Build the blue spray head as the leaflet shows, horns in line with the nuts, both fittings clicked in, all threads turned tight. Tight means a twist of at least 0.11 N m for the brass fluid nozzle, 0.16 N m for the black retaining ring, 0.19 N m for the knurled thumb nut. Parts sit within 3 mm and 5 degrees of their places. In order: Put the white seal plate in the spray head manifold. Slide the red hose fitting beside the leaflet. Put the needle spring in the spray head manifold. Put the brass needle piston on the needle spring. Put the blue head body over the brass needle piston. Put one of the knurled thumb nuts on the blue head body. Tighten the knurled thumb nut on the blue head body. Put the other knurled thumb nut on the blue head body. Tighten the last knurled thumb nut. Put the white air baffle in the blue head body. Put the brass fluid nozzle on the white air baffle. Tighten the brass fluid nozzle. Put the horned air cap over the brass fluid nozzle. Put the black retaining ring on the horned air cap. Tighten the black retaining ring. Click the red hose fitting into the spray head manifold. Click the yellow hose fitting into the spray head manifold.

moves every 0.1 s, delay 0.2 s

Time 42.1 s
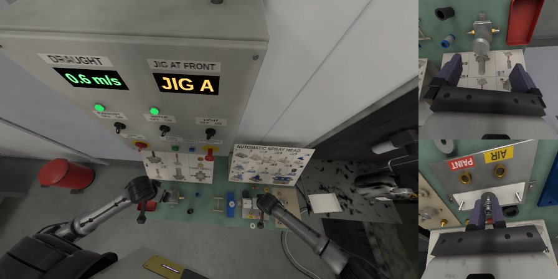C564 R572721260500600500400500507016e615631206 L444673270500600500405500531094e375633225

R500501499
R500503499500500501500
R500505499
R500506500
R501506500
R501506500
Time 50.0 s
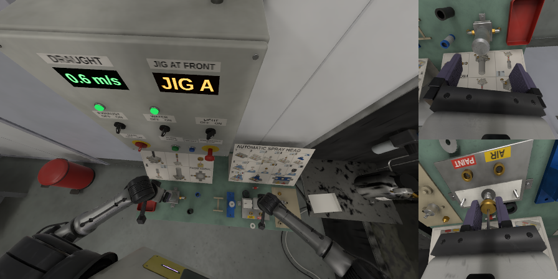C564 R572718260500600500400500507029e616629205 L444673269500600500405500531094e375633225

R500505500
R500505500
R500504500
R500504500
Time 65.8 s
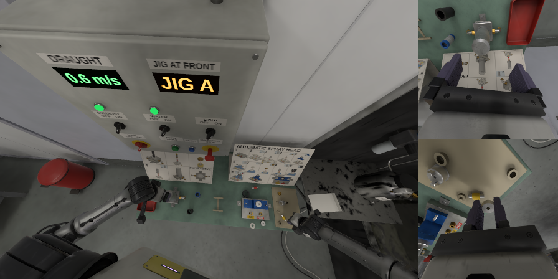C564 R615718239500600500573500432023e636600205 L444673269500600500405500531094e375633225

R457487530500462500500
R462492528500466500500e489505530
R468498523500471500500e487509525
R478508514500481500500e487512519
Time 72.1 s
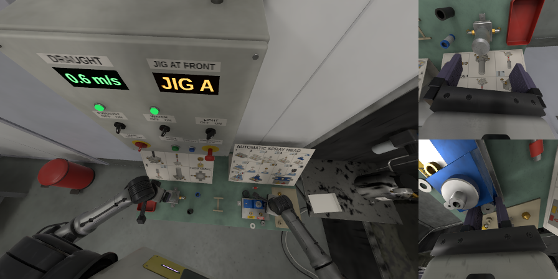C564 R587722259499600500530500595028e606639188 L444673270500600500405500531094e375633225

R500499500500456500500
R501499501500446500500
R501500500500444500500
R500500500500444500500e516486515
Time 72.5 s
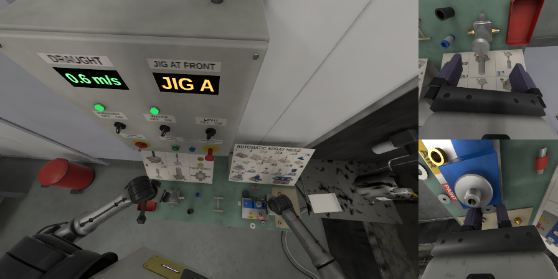C564 R587722259499600500498500600028e609637190 L444673270500600500405500531094e375633225

R500500500500444500500
R500499500501444501500
R500500499500444501500
R500500499500444500500
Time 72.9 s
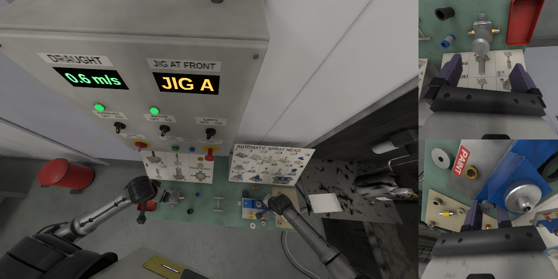C564 R587721259500600500426500567028e615631196 L444673270500600500405500531094e375633225

R500500501500444500500
R500499501500444500500e509487516
R500500500500444500500
R500500500500444500500
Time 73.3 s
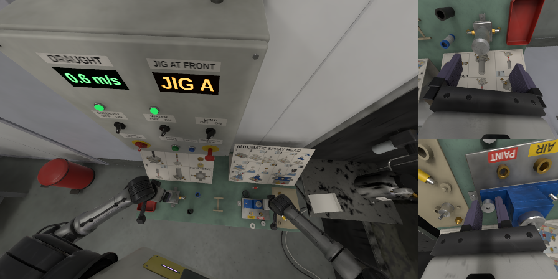C564 R587721259499600500400499492028e619627201 L444673270500600500405500531094e375633225

R500500500500444501500
R500499500500444501500
R501499500500444500500
R500500500501444500500e505488517
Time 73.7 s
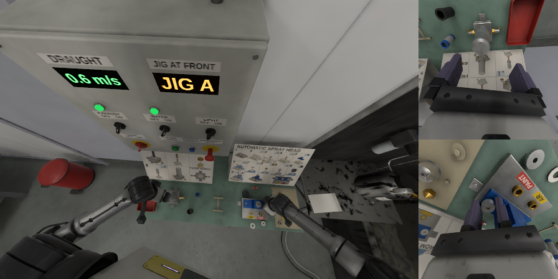C564 R587722259499600499437499422028e622622208 L444673269500600500405500531094e375633225

R500500500501444500500
R500500500500444500500
R500500500500444500500
R500500500500444500500
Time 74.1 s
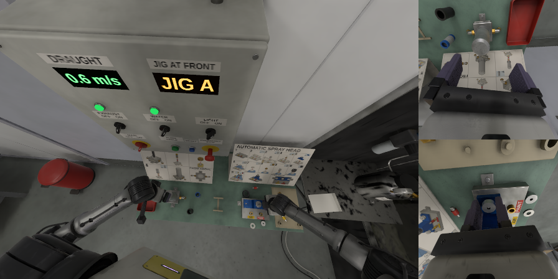C564 R587721259500600500514500401028e624618214 L444673270500600500405500531094e375633225

R500500500500444500500
R500500500500444500500
R500500500500444501500
R500499500500444501500e499486523
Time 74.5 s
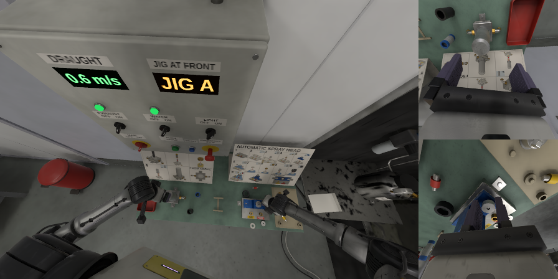C564 R587721259500600500582500442028e625614221 L444673269500600500405500531094e375633225

R500499501500447500500
R500499501500466500500
hold
hold
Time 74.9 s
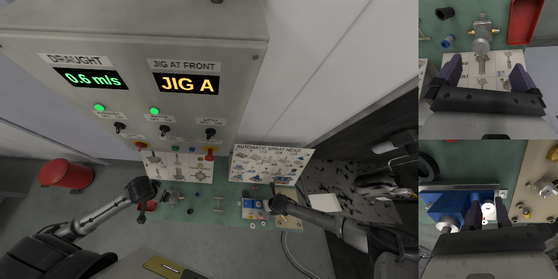C564 R587721259500600500598500518028e624608230 L444673270500600500405500531094e375633225

hold
R500500500
R500501499500500500484
hold
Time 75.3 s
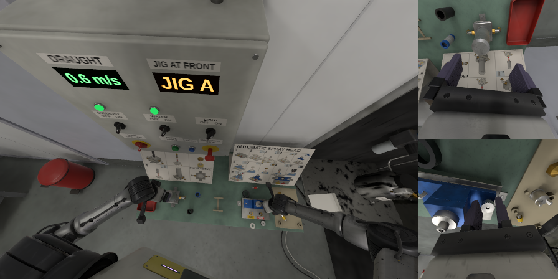C564 R587721259500600500596500529028e624607231 L444673270500600500405500531094e375633225

R500500499
hold
hold
hold
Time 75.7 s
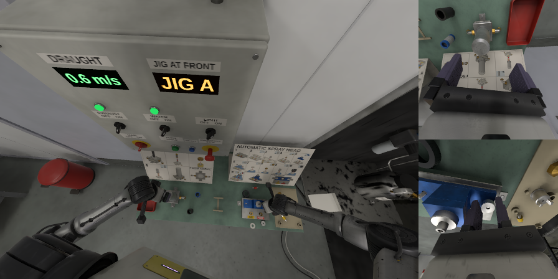C564 R587721259500600500596500529028e624608231 L444673270500600500405500531094e375633225

R500500500500504500500
R500500500500523500500
R500500500500543500500
R500500500500554500500
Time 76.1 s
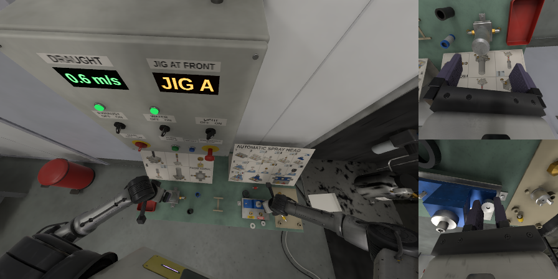C564 R587721259500600500596500527023e624608231 L444673269500600500405500531094e375633225

R500500500500556500500
R500500500500556500500
R500500500500556500500
R500500500499556500500
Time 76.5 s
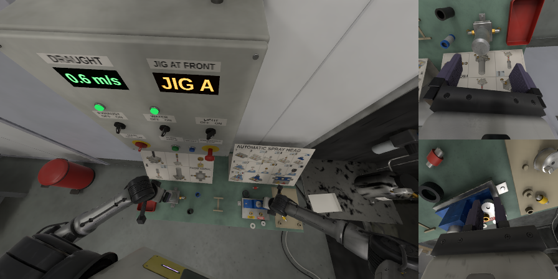C564 R587721259500600500591500459023e625612222 L444673269500600500405500531094e375633225

R500500500499556500500
R500500500500556500500e497509487
R500500500500556500500
R500500500499556500500
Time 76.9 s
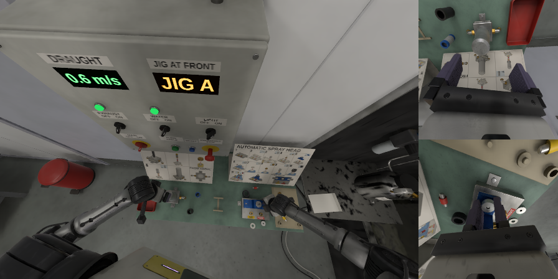C564 R587721259500600500532500405023e624617214 L444673269500600500405500531094e375633225

R500500500499556500500
R500500500499556500500
R500500500499556500500
R500500500500556500500
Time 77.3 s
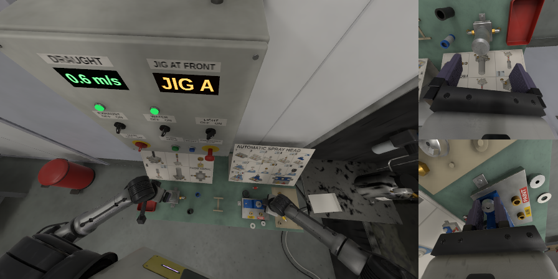C564 R587721259500600500453500411023e622622208 L444673270500600500405500531094e375633225

R500500500500555500500e494509488
R500500500500555501500
R500500500500556501500
R500500500500556500500
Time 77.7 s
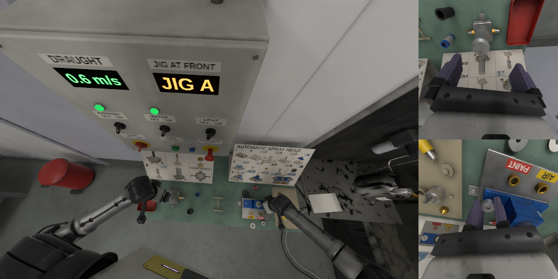C564 R587721259500600500404500473023e620626202 L444673269500600500405500531094e375633225

R500500500500556500500
R500500500500556501500e490510488
R500500500500556501500
R499500500500556500500
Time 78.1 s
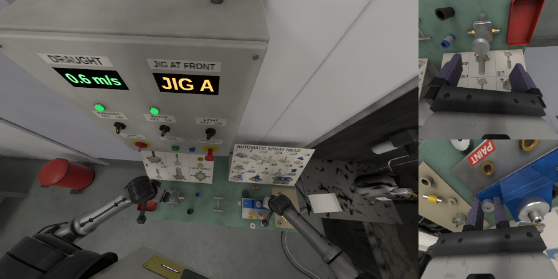C564 R587721259500600500414500551023e616631196 L444673269500600500405500531094e375633225

R499500500500556500500
R499500500500556500500e485512488
R499500500500552500500
R499500500500534501500
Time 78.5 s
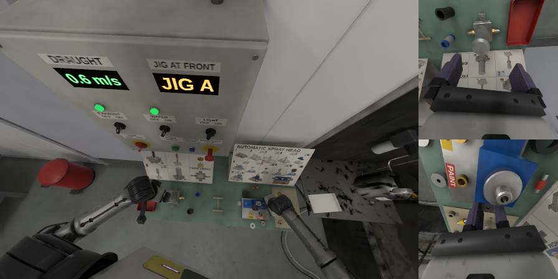C564 R583724251500600500479500598023e606638184 L440676263500600500405500532094e371636220

R499500500500513501510
R499500500500502500504
hold
hold
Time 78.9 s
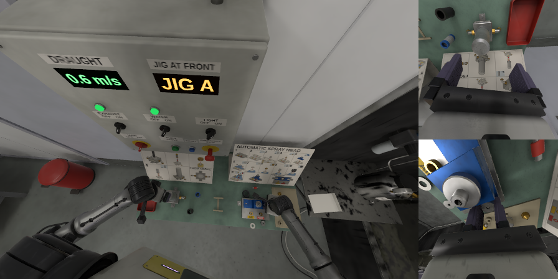C564 R583724251500600500529500596023e601642180 L440676263500600500405500532094e371636220

R500500500500496500500
R501500500500477500500
R501500500500456500500
R501500501500446500500
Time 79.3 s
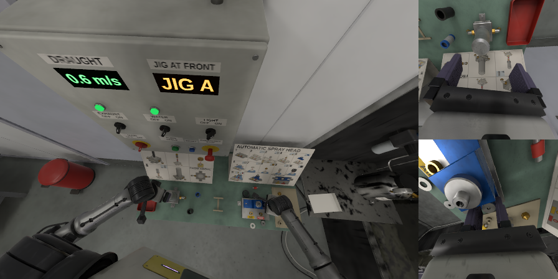C564 R583724251500600500527500596027e601642180 L440676263500600500405500532094e371636220

R500500501500444500500e518486515
R500500500500444500500
R501499500500444500500
R500499499500444501500
